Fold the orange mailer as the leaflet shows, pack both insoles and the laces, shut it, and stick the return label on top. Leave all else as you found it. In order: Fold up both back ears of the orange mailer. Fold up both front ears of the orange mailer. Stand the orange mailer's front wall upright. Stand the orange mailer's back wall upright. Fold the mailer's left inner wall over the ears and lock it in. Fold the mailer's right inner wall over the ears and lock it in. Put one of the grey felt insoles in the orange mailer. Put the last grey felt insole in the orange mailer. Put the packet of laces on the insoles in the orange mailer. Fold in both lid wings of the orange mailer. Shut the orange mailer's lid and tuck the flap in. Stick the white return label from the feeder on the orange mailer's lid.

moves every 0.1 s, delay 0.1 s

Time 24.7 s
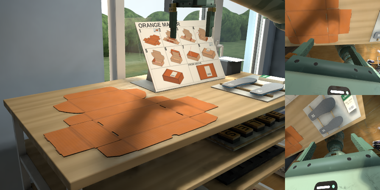C518 R624510507500600500592500538110e696465501 L534522450499600500593501537110e517479380

hold
B500502502
B499508506
R499499499 L499500499 B499516512
R498499498 B498524518
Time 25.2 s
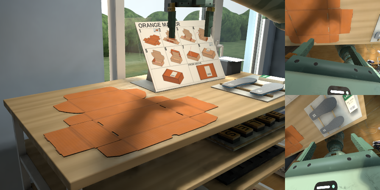C518 R621510506499600500592500540110e693465501 L531521448499600500592501539110e516479379

B498531523
B497537528
B496542532
B496546534
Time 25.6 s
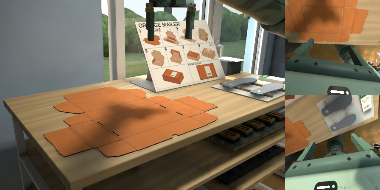C518 R599510496500600500589500547110e674465498 L514522431499600500589501546110e505479363

B496549536
B495551538
B495550538
B496548536
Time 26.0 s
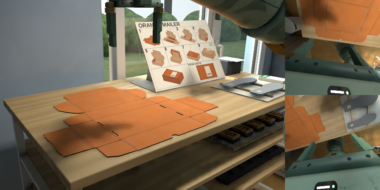C518 R568510478500600500583500556110e643465489 L491522404499600500583501555110e491479336

B496546534
B496543532
B497537528
B498531524
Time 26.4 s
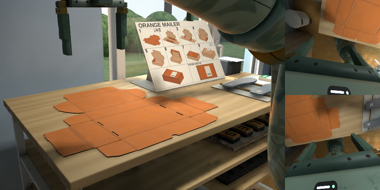C518 R542510459500600500576500565110e615465477 L473522377499600500577501564110e480479309

B498524519
B499517513
B500509506
hold
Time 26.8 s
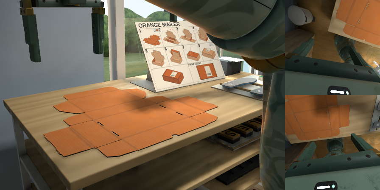C518 R530510449500600500573500568110e600465469 L465522363499600500574501568110e475479294

hold
hold
hold
L500500499
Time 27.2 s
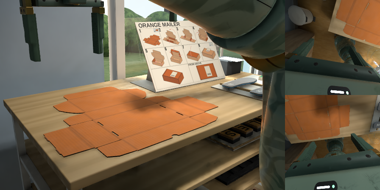C518 R530510449500600500573500568110e599465469 L465522364499600500574501568110e474479293

hold
hold
hold
hold
L497513514500501500460e493503513
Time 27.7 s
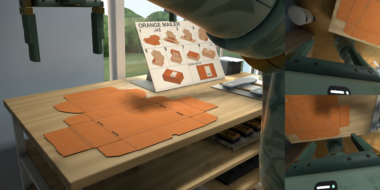C518 R530510449500600500573500568110e599465469 L465522364499600500574501568110e474479293

L494527530500502500460e485509528
L491536540500503500460
L490540544501503500460
L490541545501503500460
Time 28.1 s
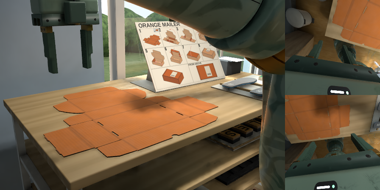C518 R530510449500600500573500568110e599465469 L462534377500600499576501565046e468482308

L491539543501504500469
L492532536
L494524526502502500500
L497513514
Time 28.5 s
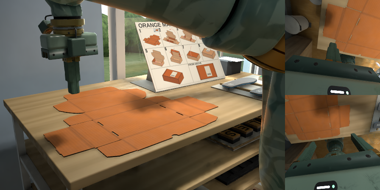C518 R530510449500600500573500568110e599465469 L458548393500600498578501562000e465485322

hold
hold
hold
hold
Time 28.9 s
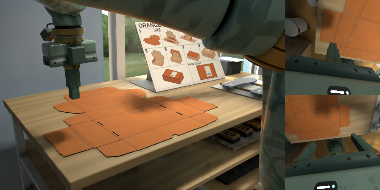C518 R530510449500600500573500568110e599465469 L457552397500600500579500561000e464486325

hold
hold
hold
L501499500
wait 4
R500500498499501500500
R499501495497502501500
R497502491495503502500e501501501
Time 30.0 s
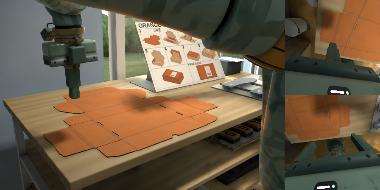C518 R530510449500600500573500568110e599465469 L458552397500600500579500561000e464486325

R496502488493505502500e501501501
R495501484491507503500e501503502
R494501480489508503500e502504503
R493501476486510503500e501506504
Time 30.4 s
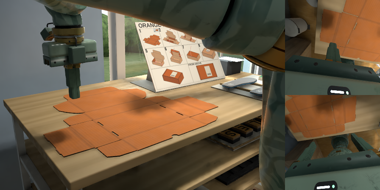C518 R527511442495599487579512560110e599467470 L458552397500600500579500561000e464487325

R492499472483513503500e502507505
R491497469480515502500e502507505
R490492467477517501500e502507505
R489488465474520499500e503509506
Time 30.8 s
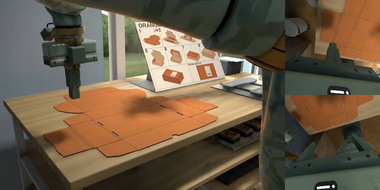C518 R524511432488594467587526541110e599469471 L458552397500600500579500561000e464486325

R488483464471522497500e503509506
R486476465467524494500e502510506
R485470467464526491500e504511507
R483466472461527487500e505511507
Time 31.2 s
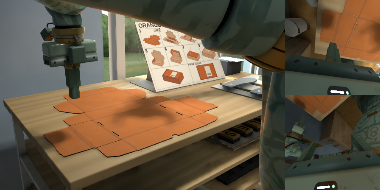C518 R519503416477573436596529498110e600472474 L458552397500600500579500561000e464486325

R481461480458528483500e504512507
R478458488455528478500e503514507
R476457497452528474500e504514507
R474461508449527471500e505515508
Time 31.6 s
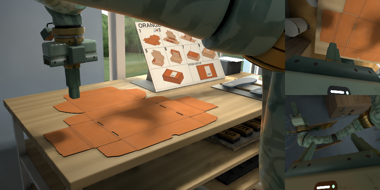C518 R509484407456529415583477449110e602478477 L458552397500600500579500561000e464486325

R473466520447526468500e505514507
R472475530445525465500e506514507
R472485538443523463500
R474498543442522462500
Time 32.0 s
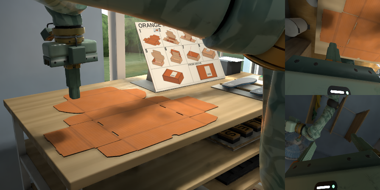C518 R498472414432497426540415467110e603482479 L458552397500600500579500561000e464487325

R478511545441522462500
R483526546441522461500
R488541545442522461500
R494553543445524461500
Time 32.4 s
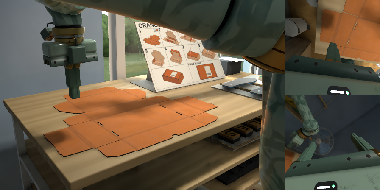C518 R488477434409494460485413547110e606488481 L458552397500600500579500561000e464487325

R502562539452525462500
R510565533460526464500
R518565528466526466500e502504501
R526562523471526467500e502505501 L500499499
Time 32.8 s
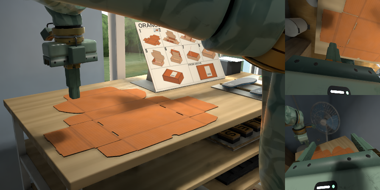C518 R488503451406531488482483597110e607493483 L458552397500600500579500561000e464487325

R533558517475525468500e502504501
R538553512479524469500e501504501
R541546508483522471500e501505501
R542540504486521473500e499503500
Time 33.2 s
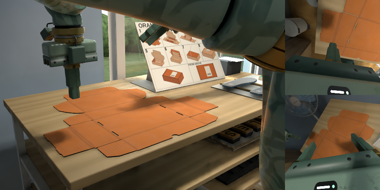C518 R502529459429571501522522595110e609495483 L457552397500600500579500561000e464487325

R542533501488519474500e500502500
R541526500491516476500e499503500
R538521500493514479500e499503500
R535517500495513481500e499503500
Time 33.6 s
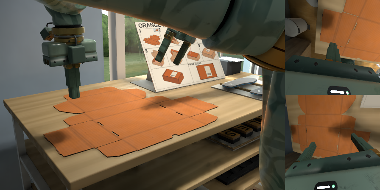C518 R520544461462592502557522579110e609497484 L457552396500600500579500561000e464486325

R531512499497511483500e499502500
R527508499498508485500e499501500
R523506500498507488500e500501500
R519505500499506490500e500501500
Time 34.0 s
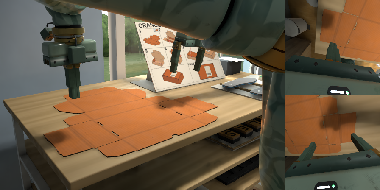C518 R535551461489599500575508566110e610499484 L457552396500600500579500561000e464486325

R515503500500504492500e500501500
R510501500500502495500e500501500
R506500500500501497500e500501500
hold
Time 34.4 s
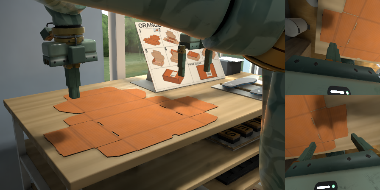C518 R541552461499600500579501562110e610499484 L457552396500600500579500561000e464486325

hold
R492510512500500500460 L492510512
R484521526500500500460 L482522525
R478530535499500500460 L475530534
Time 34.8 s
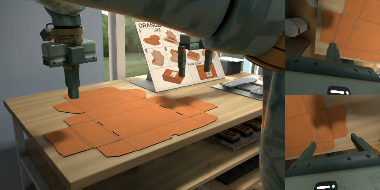C518 R539555464500600500579500561081e608503484 L455555400500600500579500561000e464489331

R476532538500500500460 L473532537500500501500
R476532539501500500460 L472532538
R477532537501500501470 L474532536
R484531526 L482531526
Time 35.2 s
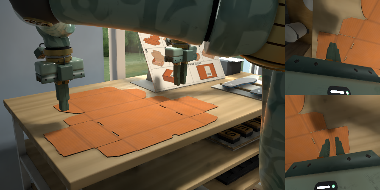C518 R528569481501600499579500561002e599513480 L443569416501600499579500561000e467500352

R491528514 L491528514
R496519505 L497519506
R499512500 L499512502
R500509499 L500509500
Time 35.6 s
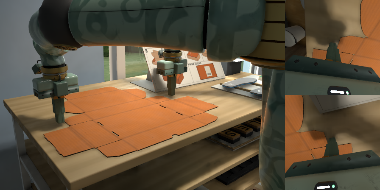C518 R524579486501600499579500561000e596518478 L439579421500600499579500561000e469506358

R500508499 L501508500
R500506500 L501505500
hold
hold
